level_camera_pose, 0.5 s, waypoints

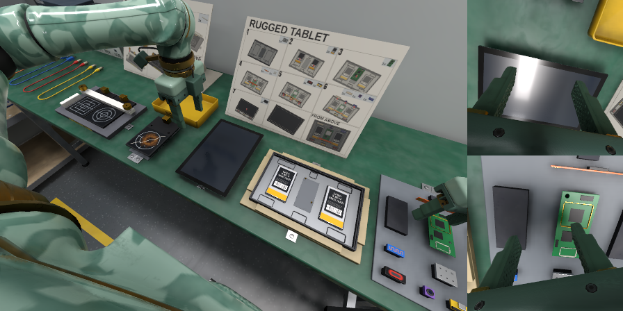R 434 402 140, 0 100 2, 99 0 -16, 59. L -113 329 382, 0 100 0, 48 0 88, 66. Base. Camera 1263, 0 80 60, 100 0 0
R609600285500600502599500484059 L472582346500600500548500588066 B500500500

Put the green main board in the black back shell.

R618600281501600501588500452059
